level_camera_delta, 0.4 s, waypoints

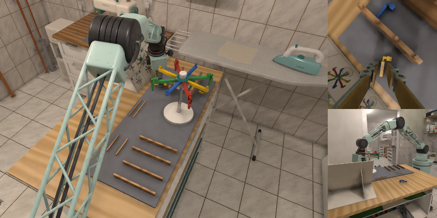R 4 845 1051, 8 98 19, 21 17 -96, 26. Base. Camera 1726, 2 72 70, 100 -3 0

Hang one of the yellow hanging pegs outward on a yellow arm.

R500499500501500500474 B500499500
